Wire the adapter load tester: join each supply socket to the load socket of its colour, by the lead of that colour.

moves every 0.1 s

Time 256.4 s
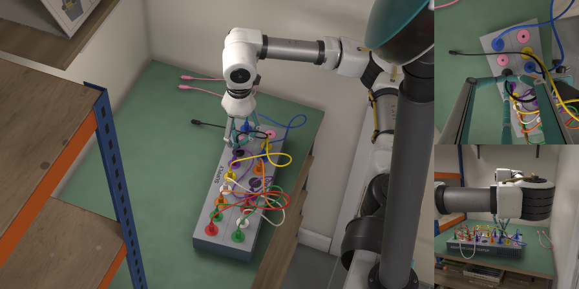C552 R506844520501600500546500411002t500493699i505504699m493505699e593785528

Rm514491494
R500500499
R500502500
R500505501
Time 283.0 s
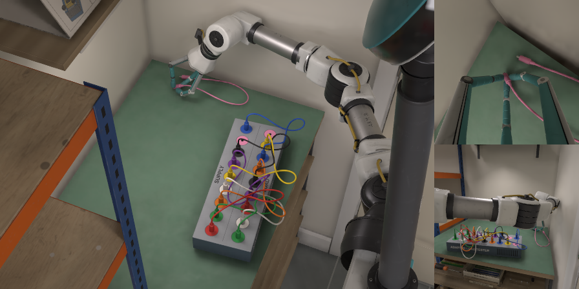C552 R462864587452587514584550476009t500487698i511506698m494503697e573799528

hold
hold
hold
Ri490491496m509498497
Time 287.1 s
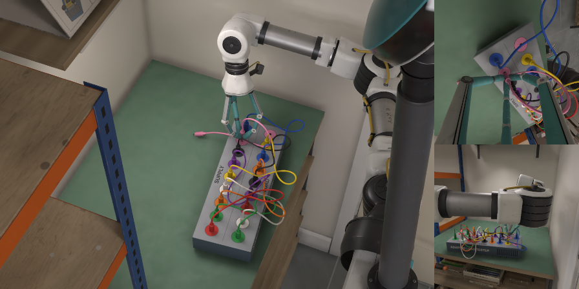C552 R508849529506596473524472407005t500488698i510506698m496502696e590790528

R501511499
R501508499
Rt500512496i483487492m512493495
Rt500514495i481485490m515491493
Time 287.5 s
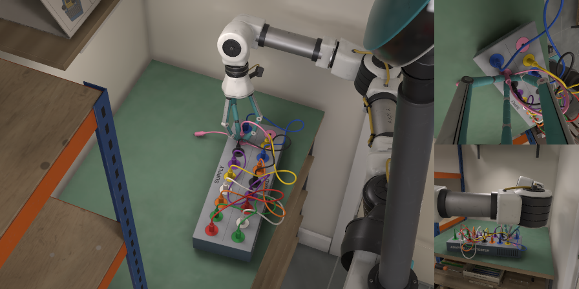C552 R508850529506596473524472407005t500490697i509507698m497502696e590791528

Rt500516494i479484489m517489491
Rm517489492
R501502499t500513496i483485492m514492494
R501500499t500508498i489488495m509495497
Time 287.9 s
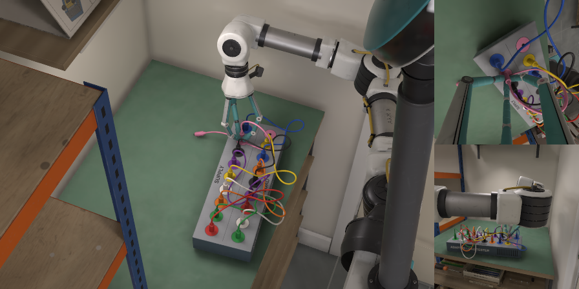C552 R508851529506596473524472407004t500490697i508507698m497502696e590791528

R501498499t500505499i493492497m505497498
R502498499501500500500t500502499i497497499m502499499
R503498498503500501500t500500499i500501500m500500499
R504497497507500502500i501501500
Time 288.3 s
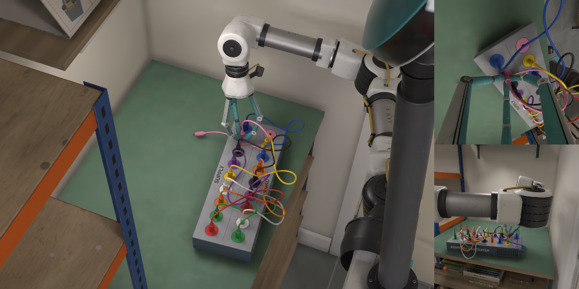C552 R508850529505597475524474407008t500488697i510508698m495503696e591791528

R505495496511500503500t500499500m499501500
R504491495516500503500t500499500i501500499
R504487495518500504500t500499500m499501500
R503484494516500503500i501500500
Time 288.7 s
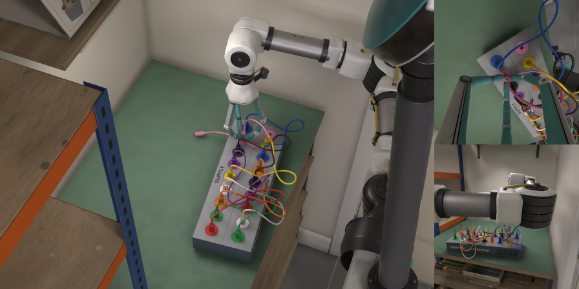C552 R509848529501600493525493403010t500486697i511509698m494504696e596789528

R502483495511500502500
R501487496506500501500
hold
hold
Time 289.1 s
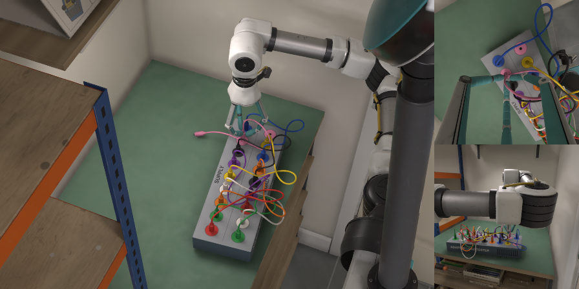C552 R509844529500600500525500403011t500486697i511509698m494504696e597788528

hold
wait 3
R500498498
hold
hold
